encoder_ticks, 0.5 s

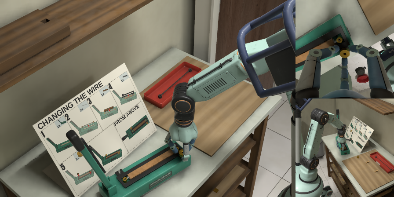R joints -27 6 117 -7 47 -169, 346 176 87, 1 0 -100, -93 -36 -1, 33, tips 0 -25 146, 21 12 146, -21 12 147. Torso joints 151. Base. Camera -242 953 1214, 51 -54 -67, -75 -66 -4
1742,2115,3377,1966,2580,120,33,0,-25,146,21,12,146,-21,12,147,151,0,0,2048

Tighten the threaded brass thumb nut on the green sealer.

1742,2116,3377,1966,2580,121,23,0,-21,146,17,10,146,-16,10,147,151,0,0,2048
